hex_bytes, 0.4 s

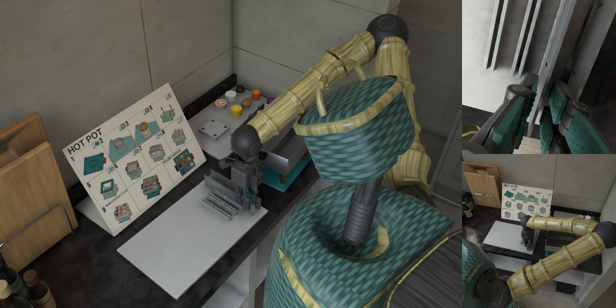R 38 1061 976, 0 100 -1, 65 1 76, 15. Base. Camera 1121, 0 67 74, 100 1 0

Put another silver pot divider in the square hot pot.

7FF804841800800800DDB800800800
